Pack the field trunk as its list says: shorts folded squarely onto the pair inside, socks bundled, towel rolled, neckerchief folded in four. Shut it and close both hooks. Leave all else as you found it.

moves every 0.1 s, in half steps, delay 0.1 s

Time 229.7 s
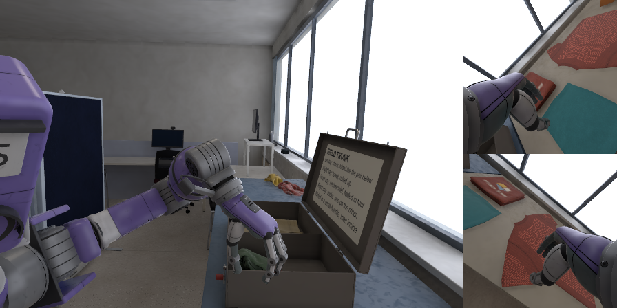C508 R482583263499600500600501510045t515517624i521577625m504577625r487577622e406576224 L513575384500600500408500539042t515482624i521424626m504424625r488424622e462560453

B492541507
B492541507
B492542507
B492541507
B491541507
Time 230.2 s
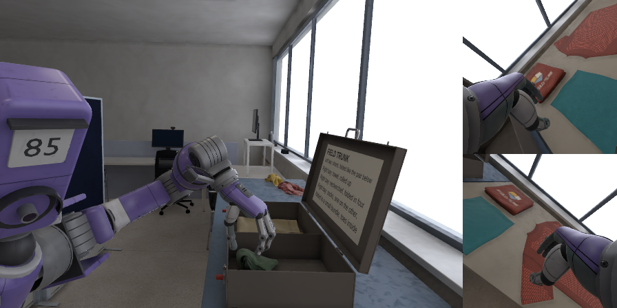C508 R483583288499600500599501512045t515517624i521577625m504577625r487577622e408576248 L511575410500600500407500537042t515482624i521424626m504424625r488424622e459560477

B491540507
B492539507
B492539507
B492538506
B492538506
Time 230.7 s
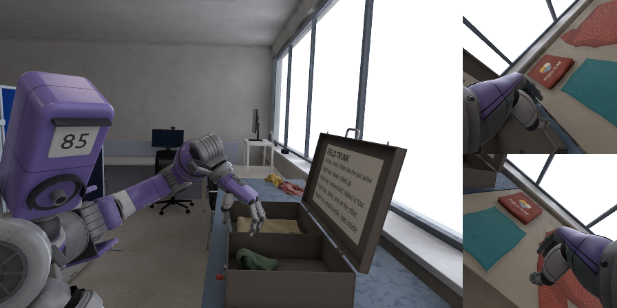C508 R484583313499600500599501515045t515517624i521577625m504577625r487577622e410576270 L508575435500600500406500535042t515482624i521424626m504424625r488424622e454560501

B493537506
B493536506
B493536506
B493535506
B493536506
